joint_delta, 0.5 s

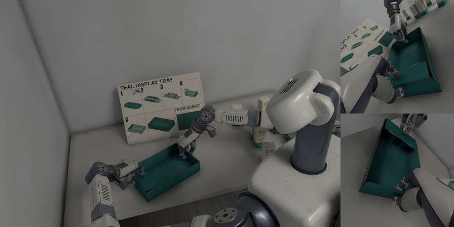R joints 62 27 -65 72 84 -60 -37, 630 -74 31, 3 1 -100, 34 94 2, 0, tips 12 40 123, 17 55 122, 7 46 60, -10 43 56, -22 42 51. L joints 60 41 -61 67 115 -61 -68, 637 185 65, 8 -28 -96, -26 92 -30, 11, tips 14 -30 123, 16 -65 124, 6 -45 63, -10 -43 56, -22 -42 51. Torso joints 639. Base. Camera -222 536 987, 70 -45 -56, -60 -80 -11

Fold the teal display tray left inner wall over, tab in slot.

R492490499471508499482500t505521491i501491496m500499503r500500500l501500500 L452495560468574493414503t501502501i499496501m500501504r500501503l501501503 B500500500
